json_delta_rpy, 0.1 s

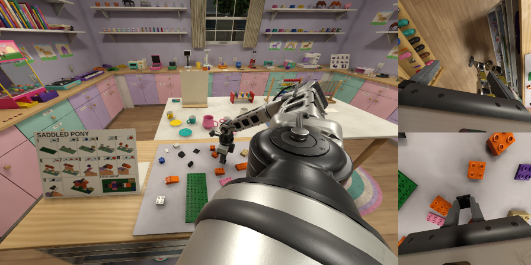R 240 -568 48, 0 0 -100, 7 -100 0, 24. L 351 395 406, 0 0 -100, 0 -100 0, 110. Base. Head -58 36. Camera 86 -74 590, 43 -69 -59, -85 -53 0

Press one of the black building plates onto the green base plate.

{"right": {"position": {"x": 3.0, "y": 8.3, "z": 6.3}, "rotation": {"roll": 0.0, "pitch": 0.0, "yaw": 1.5}, "grip": 0.00}}
